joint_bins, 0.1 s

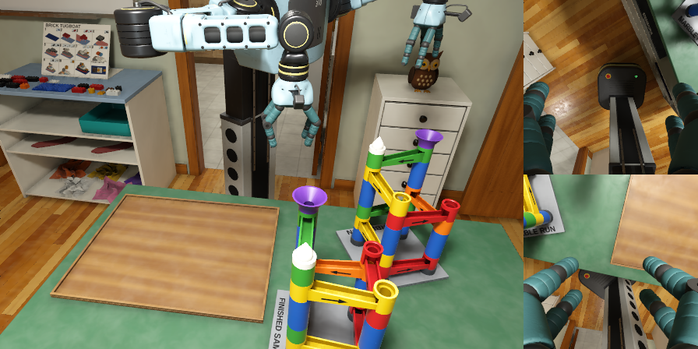R joints 74 100 -68 135 -85 92 -8, 319 -357 297, 0 -1 -100, -71 -70 0, 60, tips 19 -38 131, 19 38 131, -19 38 131, -19 -38 131. L joints 111 36 -91 105 -70 96 -20, 423 101 395, 0 0 -100, 0 -100 0, 112, tips 19 66 131, 19 -66 131, -19 -66 131, -19 66 131. Torso joints 780. Base. Camera 714 -937 661, -53 65 -55, 77 64 1

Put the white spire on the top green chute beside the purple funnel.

done
